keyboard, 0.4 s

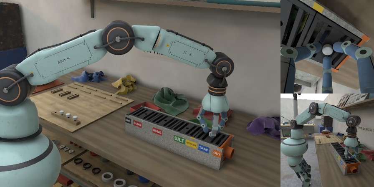R 274 504 898, 1 100 0, 81 0 -59, 26, tips 0 -21 146, 18 11 146, -18 11 146. Base. Camera 616, 1 37 93, 100 -2 0

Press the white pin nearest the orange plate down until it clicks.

> r5 z2
